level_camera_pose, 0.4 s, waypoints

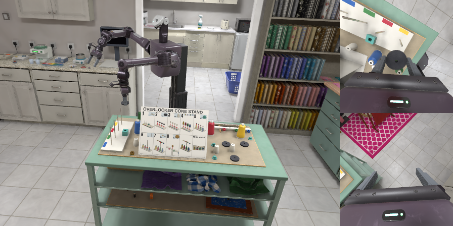R -658 651 2124, -43 82 -39, -67 0 74, 110. L -301 787 1659, 0 100 0, -28 0 96, 57. Base. Camera 1808, 2 46 89, 100 -4 0
R335663781457582461433500574110 L425697665500600500472500596057 B500500500

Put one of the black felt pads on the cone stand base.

R336662781457582461433500574110 L425697665500600500472500596056 B523484492
